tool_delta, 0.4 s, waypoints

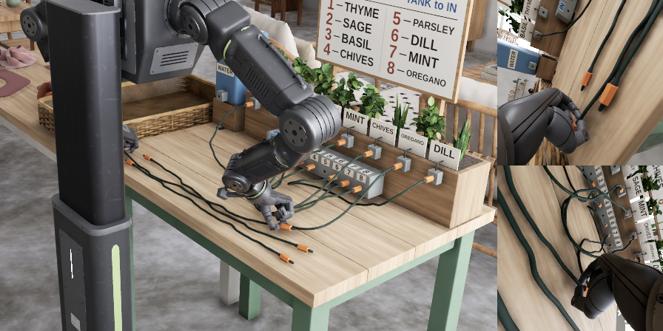R 110 819 1521, 33 91 -24, 57 0 82, 0, tips 15 33 89, 16 47 91, 5 37 57, -8 34 51, -17 33 46. L -339 819 1956, -23 92 33, -83 0 -56, 0, tips 14 -32 89, 16 -47 90, 5 -36 58, -8 -34 52, -17 -34 47. Base. Camera 826, 2 39 92, 100 -4 0

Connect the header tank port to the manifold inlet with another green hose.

R498500464t502510495i503489494m500500496r500500497l500500498 L498500464500500500500t502488494i502512494m500500496r500500497l500500497
